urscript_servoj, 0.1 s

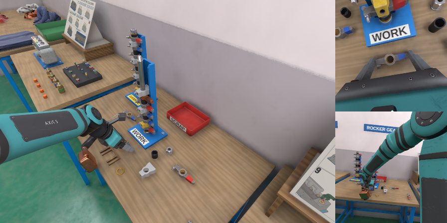R joints -49 6 121 -36 36 -111, 548 444 19, 50 5 -87, 10 -99 0, 91. Base. Camera 406 -83 633, 43 63 -65, 82 -57 0
servoj([-0.8561, 0.1002, 2.1112, -0.6276, 0.6288, -1.9300])
rq_move(44)
set_base([0.000, 0.000, 0.0000])

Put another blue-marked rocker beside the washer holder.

servoj([-0.8552, 0.1020, 2.1143, -0.6288, 0.6248, -1.9274])
rq_move(67)
